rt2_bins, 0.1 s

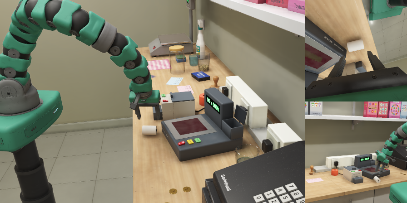R 542 87 88, -1 34 -94, -100 -4 0, 67. Camera 846 -989 628, -23 89 -39, 97 22 -7

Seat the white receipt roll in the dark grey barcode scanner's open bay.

0 128 128 125 128 128 128 100
